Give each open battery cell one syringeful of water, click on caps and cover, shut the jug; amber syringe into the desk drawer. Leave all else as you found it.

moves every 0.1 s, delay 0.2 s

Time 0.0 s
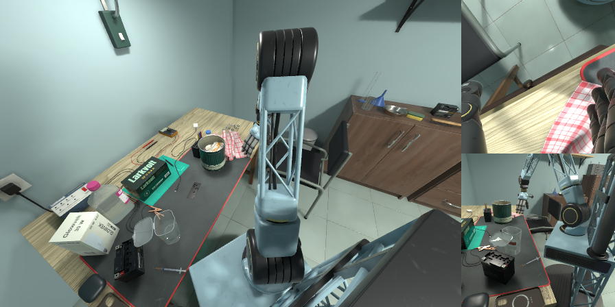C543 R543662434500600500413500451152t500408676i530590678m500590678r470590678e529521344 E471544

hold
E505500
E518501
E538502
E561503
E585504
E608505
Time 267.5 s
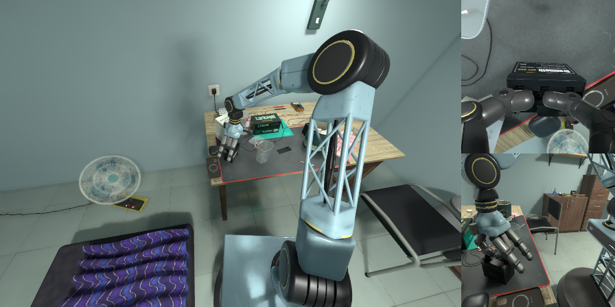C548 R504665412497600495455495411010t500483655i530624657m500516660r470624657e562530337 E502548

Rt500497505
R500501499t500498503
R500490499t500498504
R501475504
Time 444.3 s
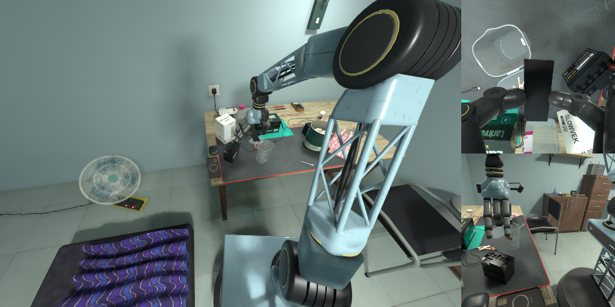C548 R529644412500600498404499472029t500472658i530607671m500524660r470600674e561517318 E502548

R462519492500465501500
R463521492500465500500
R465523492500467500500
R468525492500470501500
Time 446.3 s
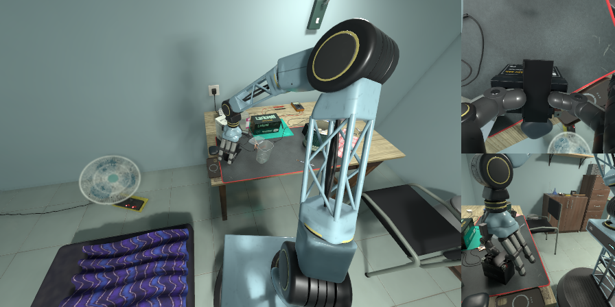C548 R503663406500600499455499411028t500472658i530607671m500523660r470600674e558525331 E502548

hold
hold
hold
Rt500501499i500501499m500498499
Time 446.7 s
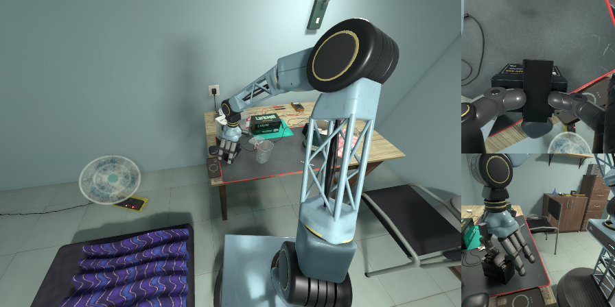C548 R503663406500600499455499411028t500472658i530607671m500523660r470600674e558525331 E502548

Rt500499500i500501500m500501500
Ri500501499
Rt500499500
Rt500498500i500500501m500502500
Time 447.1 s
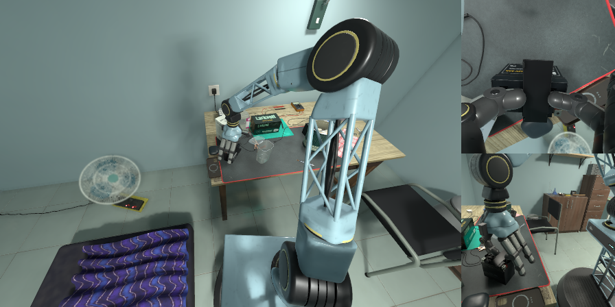C548 R503663406500600499455499411029t500472658i530606671m500524660r470600674e558525331 E502548

Rt500497500i500501500m500503500
Rt500492501i500504497m500507500r500506497
Rt500490501i500508494m500508500r500515491
Rt500490501i500513490r500516490
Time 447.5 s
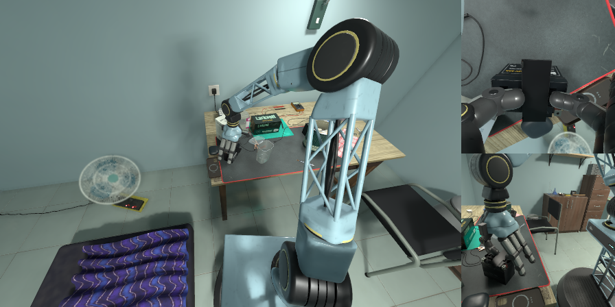C548 R503663406500600499455499411035t500468658i530608671m500527660r470601674e558525331 E502548

Rt500495499i500512491r500513490
Rt500501499i500509492r500510492
R501500499t500503499i500505495r500508493
R504500498501500500500t500503500i500503497
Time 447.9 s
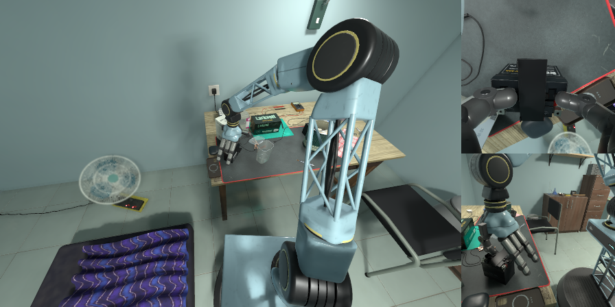C548 R503663406500600499455499411049t500461658i530621660m500533660r470619662e558525331 E502548

R508500496
R511499495
R512499494t500501500r500501499
R512499494500500501500
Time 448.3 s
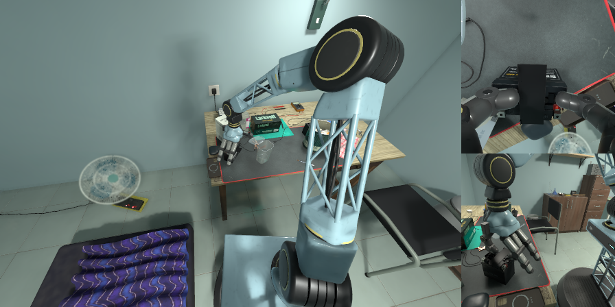C548 R505663405500600500455500411046t500463658i530624657m500533660r470624657e559524329 E502548

R511499494
R509501495
R507504496
R504507498
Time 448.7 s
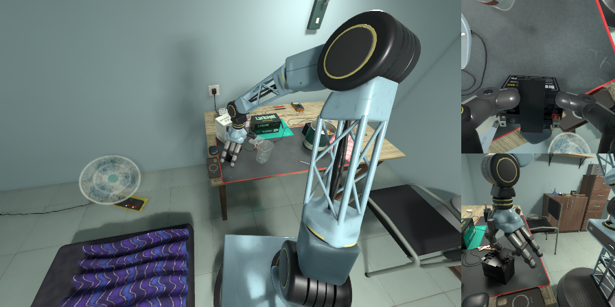C548 R510663403499600500455500411046t500464658i530624657m500533660r470625657e561522327 E502548

R502509499
R500507500
R500503500
hold
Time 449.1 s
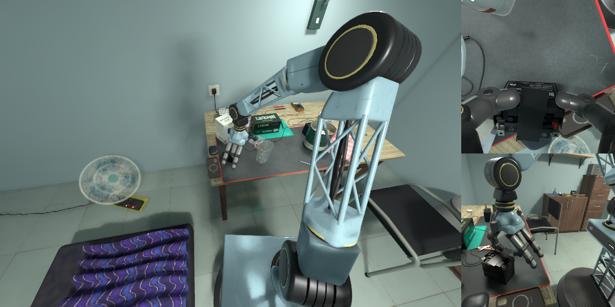C548 R511666402499600500455500411046t500464658i530624657m500533660r470625657e561523328 E502548

hold
hold
hold
hold
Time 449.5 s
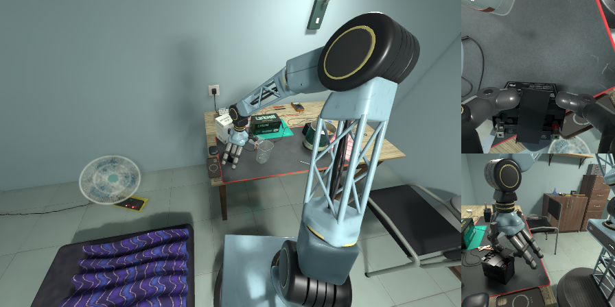C548 R511666402500600500455500411046t500464658i530624657m500533660r470625657e561523328 E502548

Rt500501500m500497500
Rt500504500m500495500
Rm500495500
Rt500504500m500495500
